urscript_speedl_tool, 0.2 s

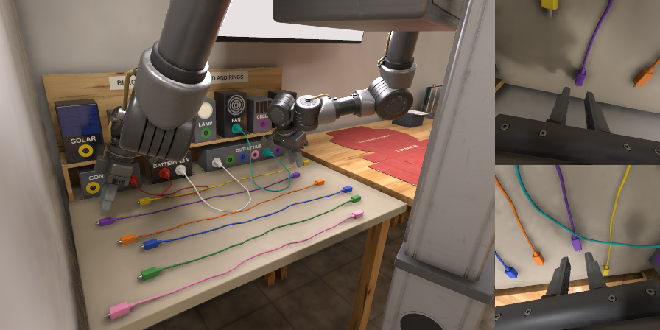R 169 377 959, 31 92 25, -64 0 77, 25. L -347 377 663, -35 92 -20, 51 1 -86, 25. Base. Camera 437, 1 38 93, 100 -2 0

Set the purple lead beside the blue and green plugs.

speedl(in_tool([-0.001, 0.001, 0.001, 0.03, -0.01, 0.03]), a=5) # right
rq_move(198) # right
speedl(in_tool([-0.002, 0.001, 0.001, -0.02, -0.01, 0.00]), a=5) # left
rq_move(198) # left
set_base([0.000, 0.000, 0.00])
